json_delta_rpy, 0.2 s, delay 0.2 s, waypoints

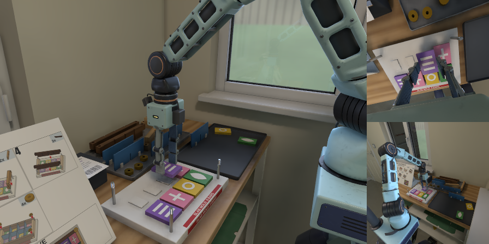R 486 115 869, -2 0 -100, -1 -100 0, 53. Base. Camera 128 668 1237, 45 -82 -35, -87 -49 2

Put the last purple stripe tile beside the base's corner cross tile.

{"arm": {"position": {"x": 2.8, "y": 4.8, "z": -17.9}, "rotation": {"roll": 0.4, "pitch": -0.4, "yaw": -0.4}, "grip": 0.34}, "base": {"forward": 0.3, "left": -0.5, "turn_left": 0.0}}
